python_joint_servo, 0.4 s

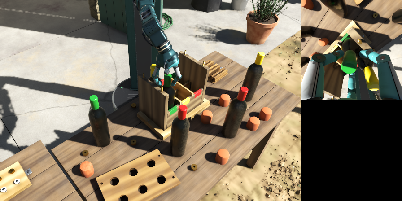R joints -11 50 48 32 -71 128, 657 170 284, 1 2 -100, -50 -87 -2, 48, tips 0 -33 153, 28 16 152, -28 16 153. Torso joints 788. Base. Camera 1513 159 1037, -69 -5 -72, -7 100 0
arm.servo_j([-0.192, 0.875, 0.835, 0.554, -1.241, 2.226])
arm.gripper.move(0.048)
arm.move_thumb(0.000, -0.033, 0.153)
arm.move_index(0.028, 0.016, 0.152)
arm.move_middle(-0.028, 0.016, 0.153)
torso.move(0.788)
base.move(0.000, 0.000, 0.000)

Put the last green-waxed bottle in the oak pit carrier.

arm.servo_j([-0.199, 0.898, 0.887, 0.539, -1.301, 2.273])
arm.move_index(0.028, 0.016, 0.153)
